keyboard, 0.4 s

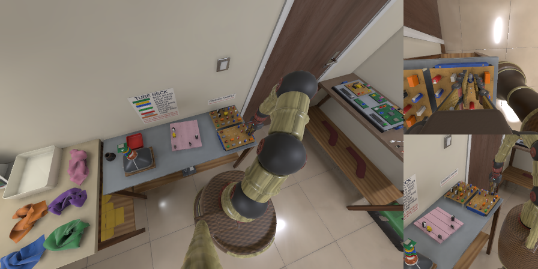R 386 944 532, 0 100 0, 32 0 -95, 13. Camera 1002, 0 88 48, 100 0 0

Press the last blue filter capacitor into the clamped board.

> a1 f12 s2 x13
